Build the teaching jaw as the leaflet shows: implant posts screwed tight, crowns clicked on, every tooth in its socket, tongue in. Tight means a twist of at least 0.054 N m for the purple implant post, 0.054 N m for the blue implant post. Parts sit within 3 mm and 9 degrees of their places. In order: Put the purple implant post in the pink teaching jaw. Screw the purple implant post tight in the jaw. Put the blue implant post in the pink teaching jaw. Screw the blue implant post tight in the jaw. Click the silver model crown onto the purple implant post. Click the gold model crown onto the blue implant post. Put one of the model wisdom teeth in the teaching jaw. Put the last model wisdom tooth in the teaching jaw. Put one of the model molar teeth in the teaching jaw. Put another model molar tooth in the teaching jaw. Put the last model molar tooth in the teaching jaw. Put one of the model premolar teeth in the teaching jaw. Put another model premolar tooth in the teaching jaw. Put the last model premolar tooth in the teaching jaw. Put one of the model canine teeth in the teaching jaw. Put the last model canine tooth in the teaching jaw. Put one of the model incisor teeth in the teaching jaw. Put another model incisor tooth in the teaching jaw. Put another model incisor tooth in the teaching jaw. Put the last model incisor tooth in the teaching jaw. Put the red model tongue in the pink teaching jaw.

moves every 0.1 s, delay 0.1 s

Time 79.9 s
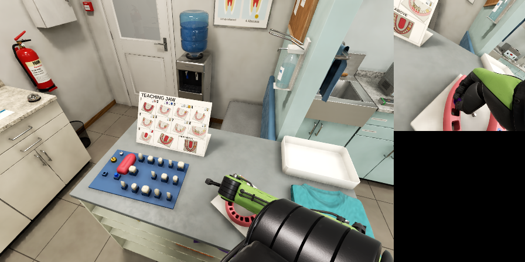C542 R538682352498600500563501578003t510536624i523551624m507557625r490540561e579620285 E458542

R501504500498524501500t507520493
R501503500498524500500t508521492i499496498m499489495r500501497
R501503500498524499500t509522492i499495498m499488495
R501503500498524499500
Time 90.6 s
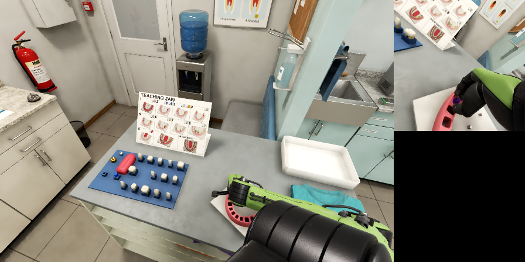C542 R537681351504600502517498598019t515529624i524564625m506563625r490540566e588610284 E458542

hold
Rt500504500i500496500m500496500
R501501500t500505500i500495500
R501502501500501501500t500505500i500495500m500496500
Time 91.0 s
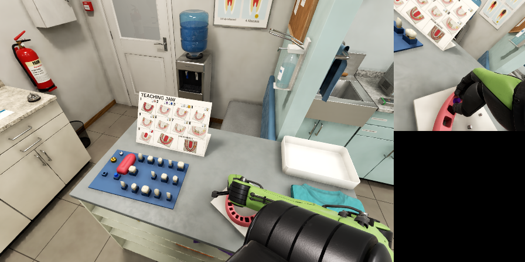C542 R537681351504600502517498598015t515532624i524562625m506561625r490540566e588610284 E458542

Rt500505500i500495500m500495500
R500501500500502501500t500499500i500495500
R500502500500503501500t500499500i500495500m500495500
R500504501499505501500i500494500m500500499
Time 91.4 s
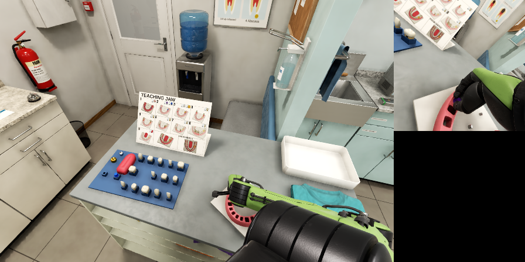C542 R537682351503600502520498598007t515534625i524555626m506558626r490540566e588611284 E458542

R500504501499514502500t501507498i499498499m500497498
R501504500499523504500t502516496i498496498m499494497r500500497
R501504500498527503500t503523492i498493496m499490496
R501503500498528502500t504523491i498493496m499488495r500500497
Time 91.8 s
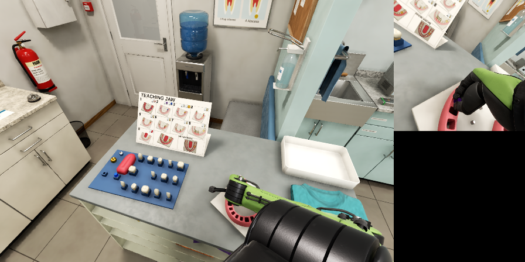C542 R537682352499600501542500591006t512535625i523552625m506558625r490540564e583616284 E458542

R502504500498527502500t506521492m500488495r500500497
R502504500498525501500t506521492i499497499m499487495r500500497
R501504499498524500500i500499500m499487495r500500497
R501504499497524499500
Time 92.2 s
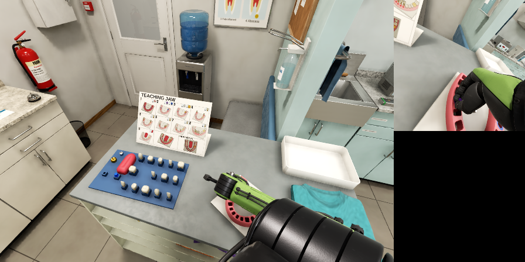C542 R537682352497600500570502572001t511537624i522547622m507559625r490540561e576621285 E458542

R501504499497525499500r500501497
R501504499498525499500
R500504499499524499500
R500504499500524499500t510522492i500502501m498486494r500501499
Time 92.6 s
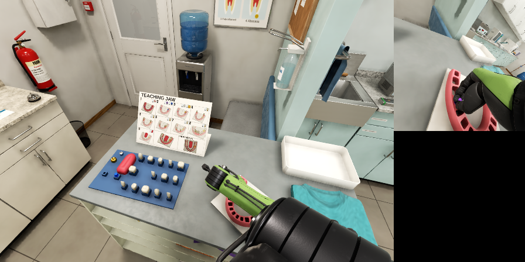C542 R537682352499600498592502539000t509537624i522546622m507559626r490541557e565627290 E458542

R500504498502524499500
R499504499503523499500t511521492i499498499r500501499
R500504499502515499500
hold
